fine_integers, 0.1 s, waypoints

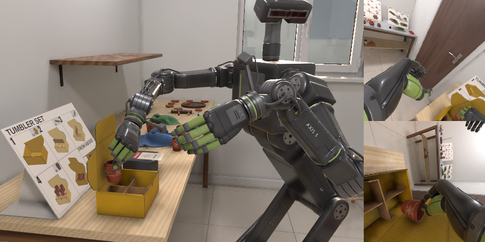R 622 98 143, 61 -3 -79, 5 100 0, 0, tips 16 36 124, 17 50 125, 6 45 62, -10 43 56, -22 42 51. L 515 381 314, 61 -63 -48, -71 -70 1, 40, tips 15 -19 124, 21 -74 126, 4 -74 125, -12 -75 122, -27 -77 109. Base. Camera 773 1028 507, -35 -90 -24, -93 36 1
62243,9826,14262,628,24850,-154,0,1563,3646,12437,1703,4992,12507,631,4509,6244,-1041,4315,5605,-2216,4227,5088,51480,38101,31428,22185,-9206,13120,4017,1518,-1904,12437,2096,-7401,12561,408,-7440,12546,-1242,-7529,12167,-2736,-7713,10914,0,0,0

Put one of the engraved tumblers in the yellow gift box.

61998,9655,11073,624,24850,-163,0,1812,5030,11945,1787,4473,12299,634,4430,6294,-1075,4264,5586,-2176,4226,5077,51505,38095,31417,22193,-9218,13125,4044,1465,-1893,12501,2093,-7466,12586,411,-7483,12557,-1245,-7553,12164,-2734,-7734,10916,-5,78,5
